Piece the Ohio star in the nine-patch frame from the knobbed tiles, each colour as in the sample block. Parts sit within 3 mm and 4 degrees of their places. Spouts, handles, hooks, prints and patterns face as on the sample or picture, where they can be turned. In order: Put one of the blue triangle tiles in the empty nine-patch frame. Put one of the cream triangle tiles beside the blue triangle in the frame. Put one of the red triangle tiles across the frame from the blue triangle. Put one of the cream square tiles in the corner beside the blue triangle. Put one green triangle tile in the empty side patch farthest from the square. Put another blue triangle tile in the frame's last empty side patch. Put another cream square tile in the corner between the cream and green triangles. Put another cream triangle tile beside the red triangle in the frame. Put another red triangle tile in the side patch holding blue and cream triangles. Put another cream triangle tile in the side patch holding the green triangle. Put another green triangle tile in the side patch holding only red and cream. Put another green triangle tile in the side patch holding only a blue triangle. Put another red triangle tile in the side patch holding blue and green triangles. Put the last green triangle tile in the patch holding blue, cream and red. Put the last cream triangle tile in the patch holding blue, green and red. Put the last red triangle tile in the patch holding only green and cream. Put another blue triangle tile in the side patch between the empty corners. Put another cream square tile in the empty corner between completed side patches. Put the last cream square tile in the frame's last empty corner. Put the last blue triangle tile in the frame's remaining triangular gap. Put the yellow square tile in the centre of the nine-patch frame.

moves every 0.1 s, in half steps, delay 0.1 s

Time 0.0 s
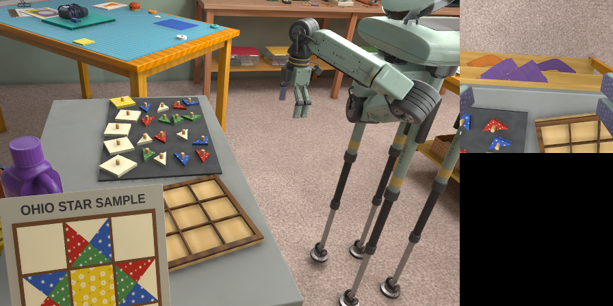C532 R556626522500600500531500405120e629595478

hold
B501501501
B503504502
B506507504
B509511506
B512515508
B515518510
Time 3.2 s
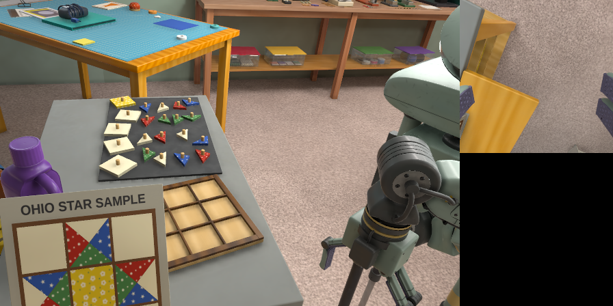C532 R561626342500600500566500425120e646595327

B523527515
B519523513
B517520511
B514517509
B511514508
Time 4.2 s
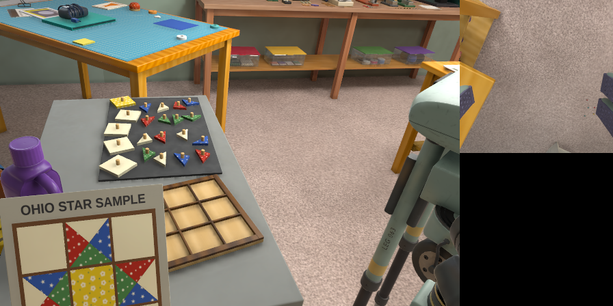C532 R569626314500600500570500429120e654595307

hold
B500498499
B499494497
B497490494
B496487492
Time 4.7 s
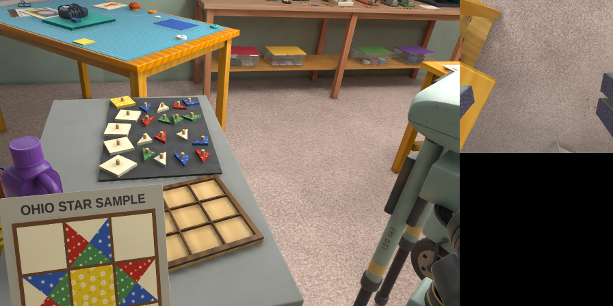C532 R567626316500600500570500428120e651595309

B496484491
B495481489
B494478488
B493475486
B492472484
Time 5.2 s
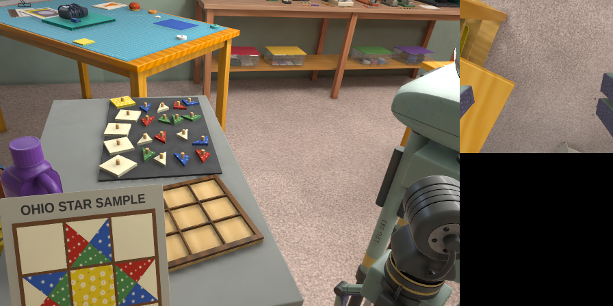C532 R558626329500600500567500426120e641595319

B492470482
B491468481
B490465480
B489462479
B489461478
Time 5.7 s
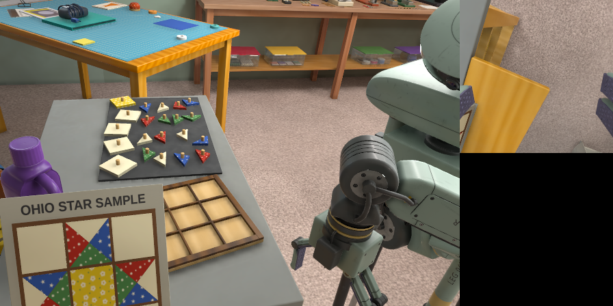C532 R544626352500600500562500421120e625595337

B488460477
B488458476
B488457475
B488456475
B487456475
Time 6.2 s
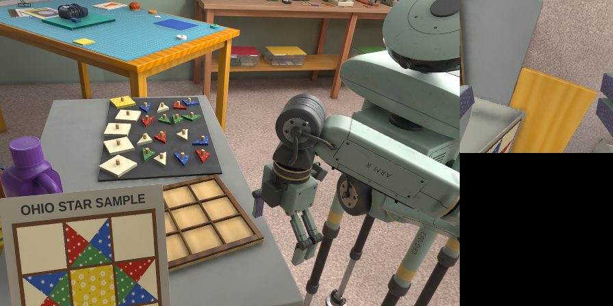C532 R527626384500600500554500416120e607595362

B486455474
B487455474
B487455474
B487455474
B487455475
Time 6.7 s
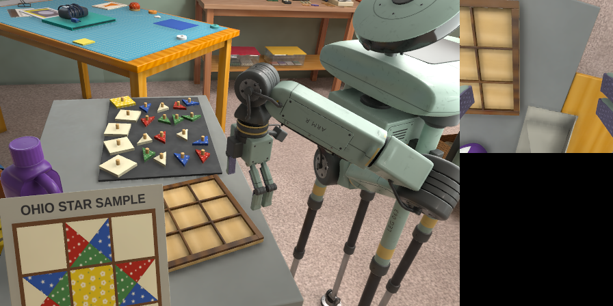C532 R513626419500600500546500411120e590595390

B488457476
B488458476
B488459476
B488460477
B489461478
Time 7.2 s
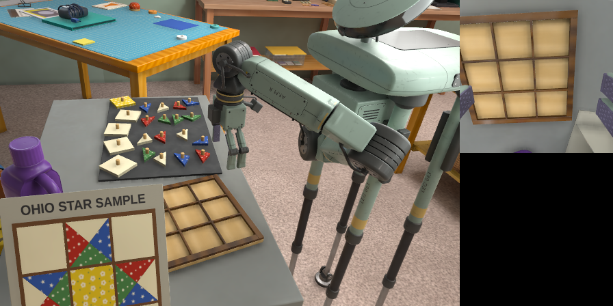C532 R503626454500600500538500407120e577595418

B490465480
B491467481
B491469482
B492470483
B493474485
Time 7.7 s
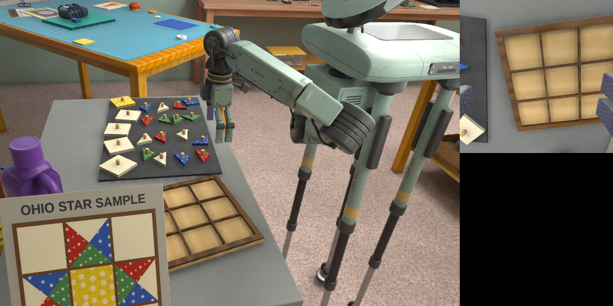C532 R497626483500600500531500405120e569595440

B494477487
B494480489
B495483490
B496486492
B497490494
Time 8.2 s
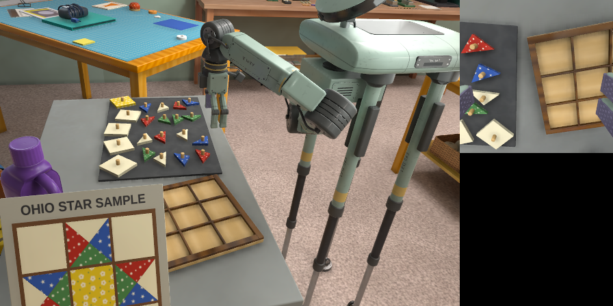C532 R494626500500600500526500404120e565595453

B498493496
hold
hold
hold
hold
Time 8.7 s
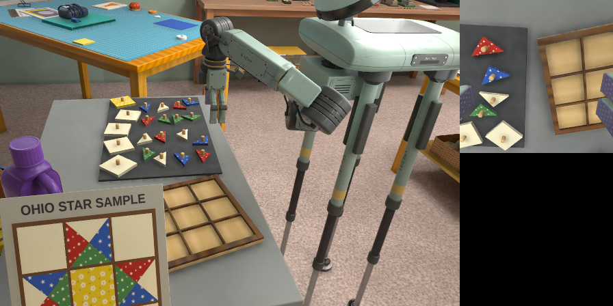C532 R494626504500600500526500403120e564595455

hold
R495500505500492500460
R488504510500484500460
R480512519500476500460
R475522526500470500460e470494507
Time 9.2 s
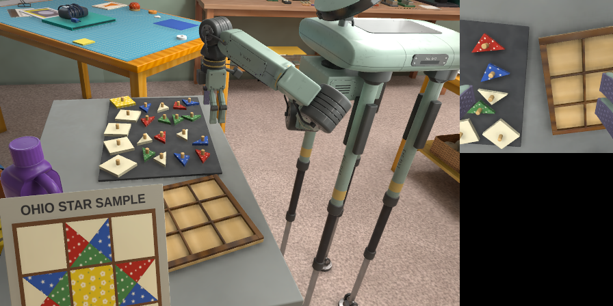C532 R492627505500600500533500406113e562593456

R470540529500466500460e459510501
R468558529500464500460e462514499
R471568527500464500460e458528495
R475568528500466502460e461530493
R470568529502466502460e458528496
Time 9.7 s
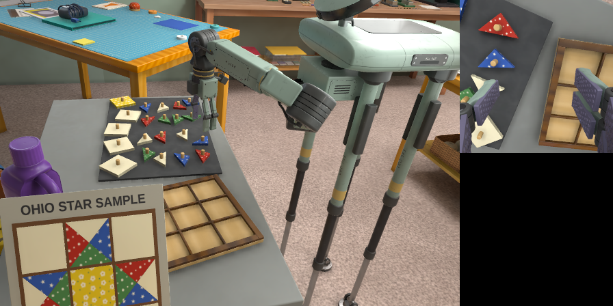C532 R485640513501600500561499421069e551598456

R468562529500466500460e449532499
R468562533500466500500e449528503
R465562534500466502500e454516510
R466560532500464502500e450532507
R466558532502464500500e446538508
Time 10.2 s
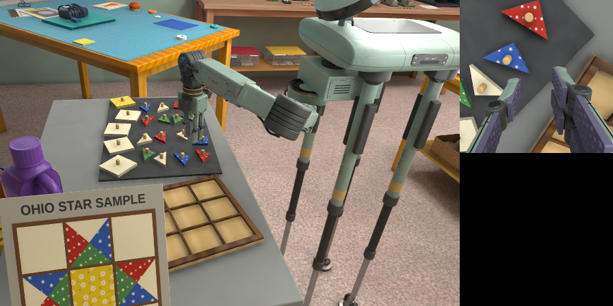C532 R476658521500600499583499445024e537605458

R470550529502466500500e457524511
R477540524500468502500
R483528517500472502500
R490518510500480500500
R495508505500490500500
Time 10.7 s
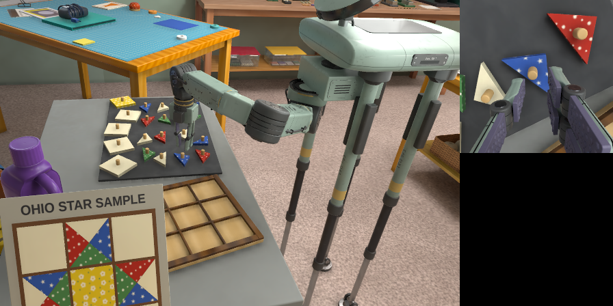C532 R469669528500600500596499471024e529608461

hold
hold
hold
R500516498
R500532498502500502500
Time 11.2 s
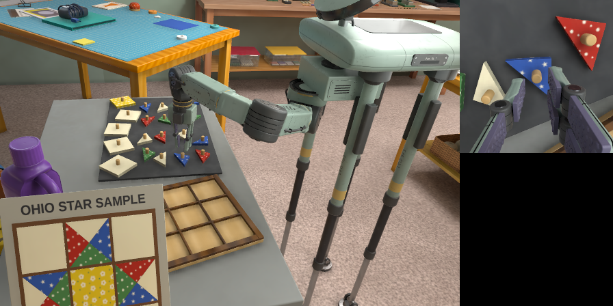C532 R469671528500600500596500474024e528608461

R500538500
R500536500500500500476
R500526500
R500516500
hold
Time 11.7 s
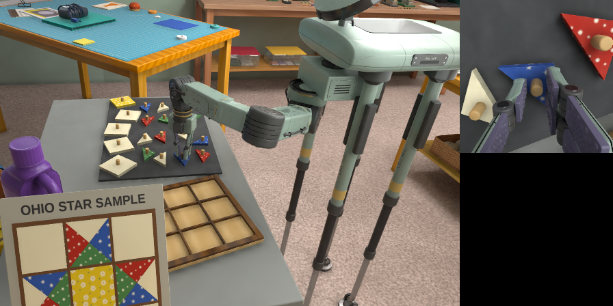C532 R469679528500600500596500474013e528612460

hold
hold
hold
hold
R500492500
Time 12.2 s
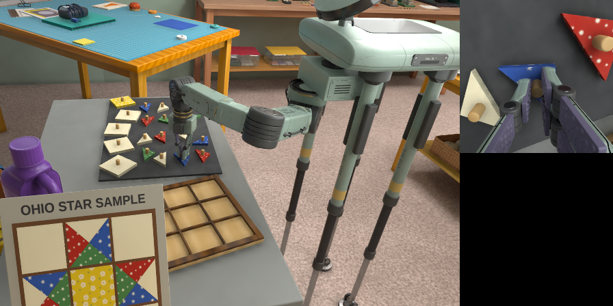C532 R469679528500600500596500474010e528612460

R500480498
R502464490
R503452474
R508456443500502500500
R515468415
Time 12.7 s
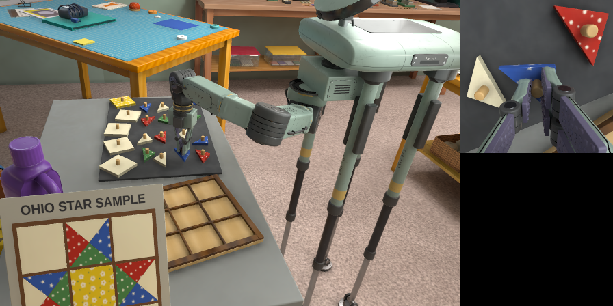C532 R470670522499600500596501473011e534609458

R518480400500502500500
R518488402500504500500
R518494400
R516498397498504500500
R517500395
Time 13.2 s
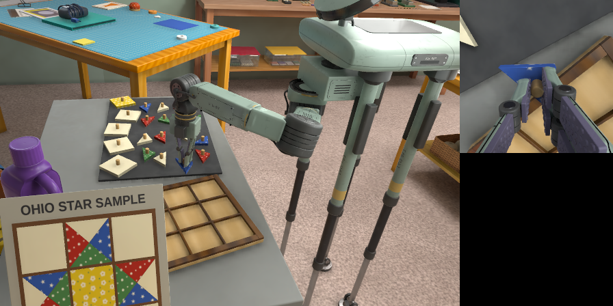C532 R475666495499600501595501470011e553612450

R518500400498504500500
R518500400
R516500399500502500500
R516502397500504500500
R518502398498504500500
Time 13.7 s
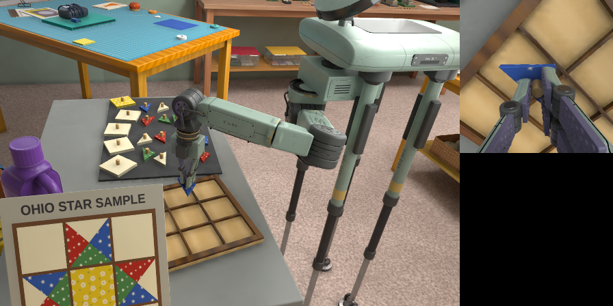C532 R479666467499600501594501467010e567617447

R518502400498504500500
R516504397
R516506399498502500500
R518506402498504500500
R515504415498504500500
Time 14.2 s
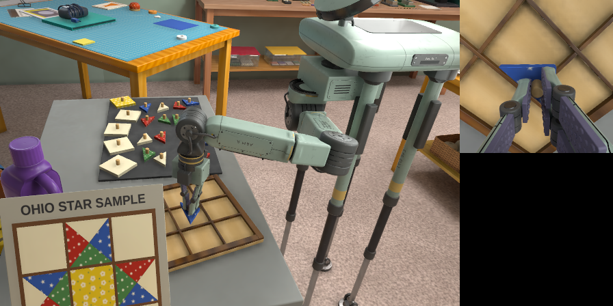C532 R484667440500600501593501464010e573620446

R513504429
R507504450498502500500
R505502470
R502500486500502500500
R501500496
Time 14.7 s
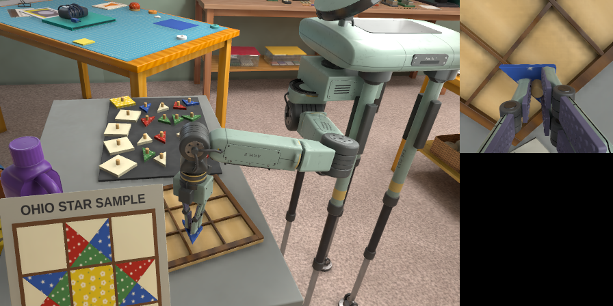C532 R486668428500600500593500462010e574621446

hold
hold
R498514500498494500500
R498528500498490500500
R498532502500492500500
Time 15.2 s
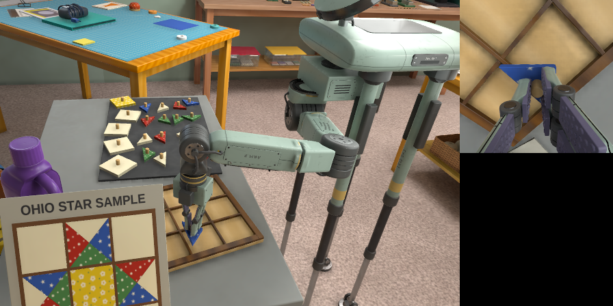C532 R486671428500600500594500466010e574622446

R500526500
R500522500
R500518500
R500514500
R500512500
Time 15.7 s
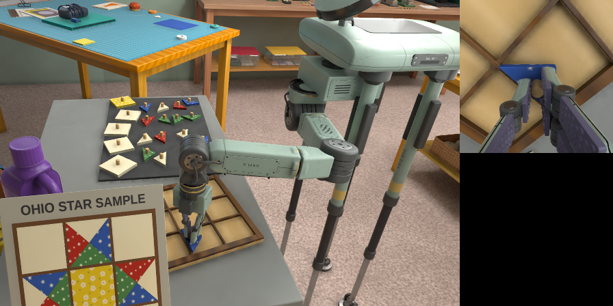C532 R486677428500600500594500467010e574625445

hold
hold
hold
R500500500500500500514
hold
hold
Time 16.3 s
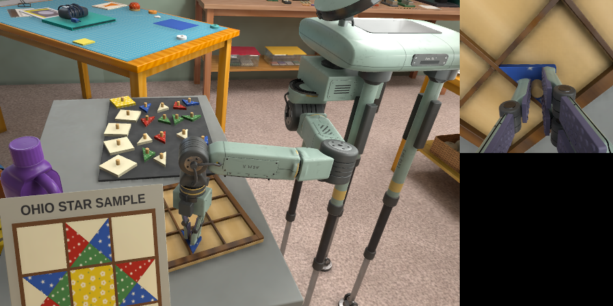C532 R486678428500600500594500467016e574625445

hold
hold
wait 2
R500498500
R500494500
R500486500
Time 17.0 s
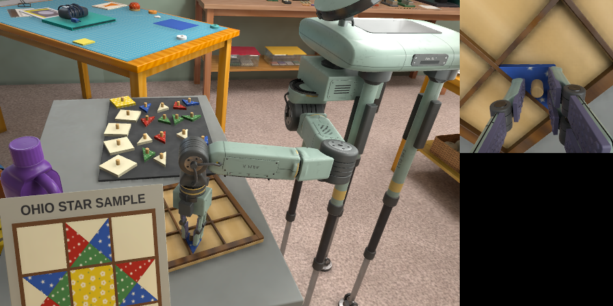C532 R486677428500600500594500467024e574625445

R497474506500498500500
R493458515500496500500
R487452538500490500500
R475460569500482500500
R468476590500476500500
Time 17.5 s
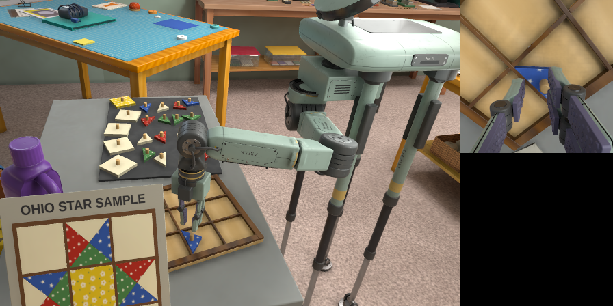C532 R483667436500600500597500474024e572619446

R464486599500470500500
R464492599502466500500
R464496599502466500500
R464500599500466500500
R463500601500464500500
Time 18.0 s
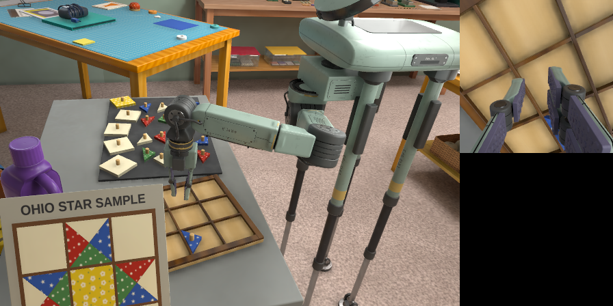C532 R473665463500600499600500504024e562614448

R464500599502464500500
R464502599502464500500
R464502599502466500500
R463502601502466500500
R464504597500466500500
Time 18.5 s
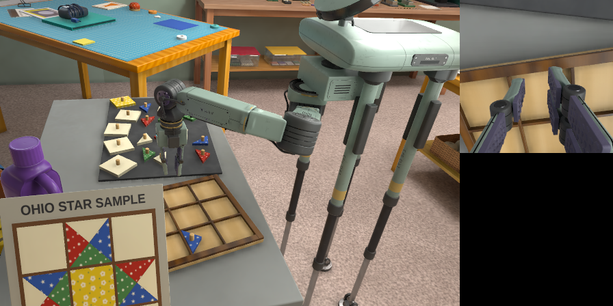C532 R463666490500600500593500536024e546609453

R464508599500464500500
R463512601502464500500
R464512599502464502500e425512533
R467512592500466502500e429518532
R472512576500466500500
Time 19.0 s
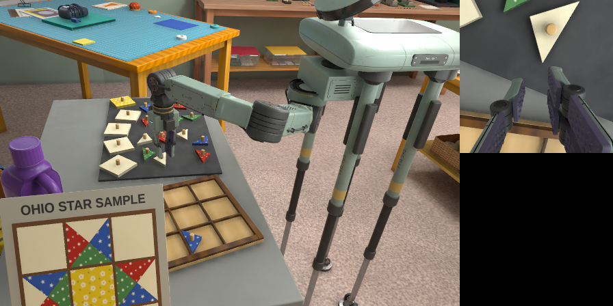C532 R454668516500600499577500564024e526609462

R480510555500468500500
R485506538502476502500
R492504523502486502500
R497502508500494500500
R500500500500498500500
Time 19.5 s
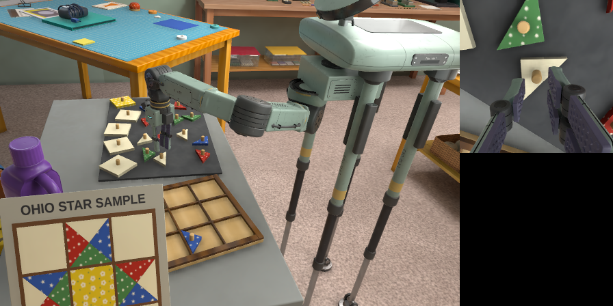C532 R450670525500600500563500577024e519608467

hold
hold
hold
R500514500
R498528500
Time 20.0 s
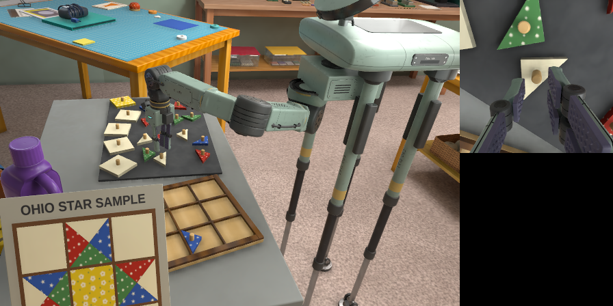C532 R451671525500600500563500578024e519608467

R498536500
R500534500500500500476
R500524498
R500514498
R500508500
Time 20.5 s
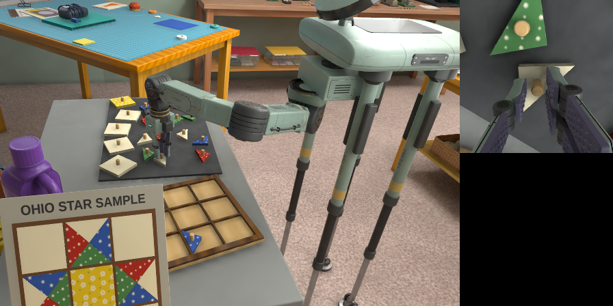C532 R450678525500600500563500577013e518612466

hold
hold
hold
hold
R500492500
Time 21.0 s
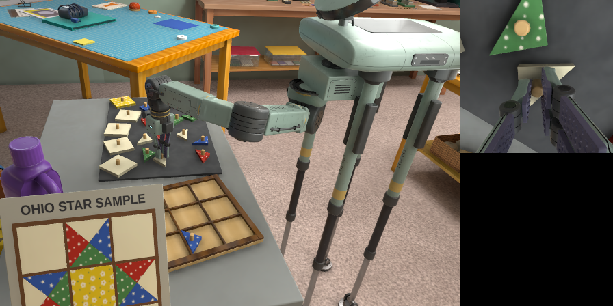C532 R450678525500600499563501578010e518612466

R500480498
R506462487500504500500
R513450472500508500500
R527454442500514500500
R538468413500520498500
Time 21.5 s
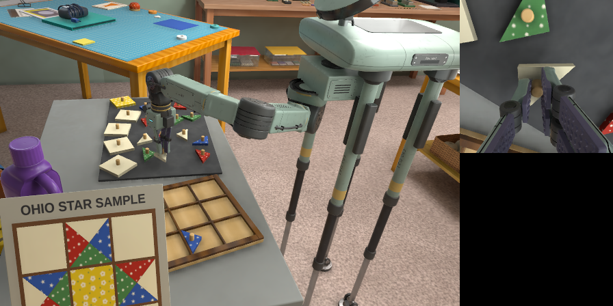C532 R453669519499600500568501574010e525608463

R545482398500528498500
R547490399500534498500
R546494401500534500500
R546496401500534500500
R547498397498536500500
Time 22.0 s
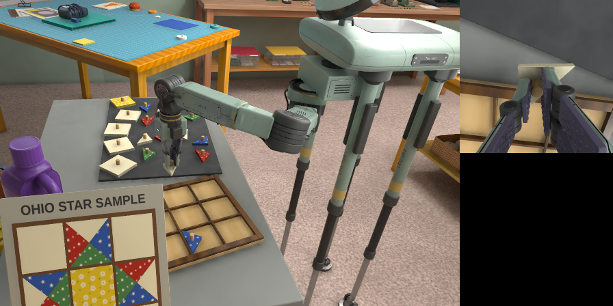C532 R466666491499600501586500551010e547611451

R545502398498536498500
R544502400498536498500
R545500396500536500500
R547500397500536500500
R547502399498534500500
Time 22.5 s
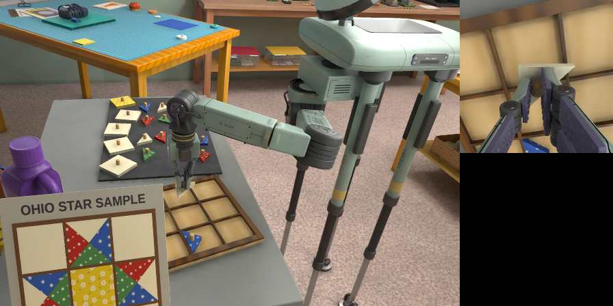C532 R478666464500600501598500520010e566617447

R547504397498536500500
R547504399500536500500
R545506398500536500500
R544506402498534500500
R540506412498536500500
